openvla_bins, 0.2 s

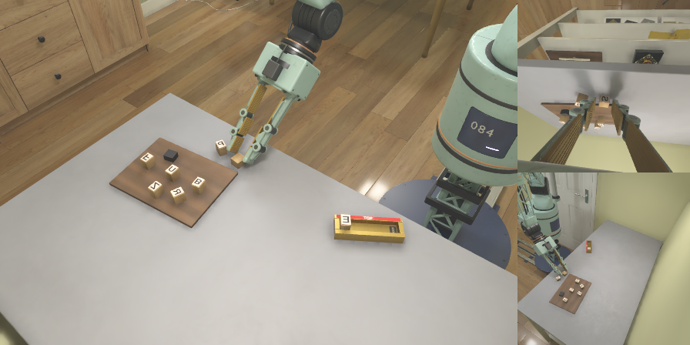R -35 -58 990, -49 85 19, 71 51 -49, 41. Base. Camera 730, -2 -67 -74

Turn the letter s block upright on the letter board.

127 131 130 130 126 127 59 128 128 128
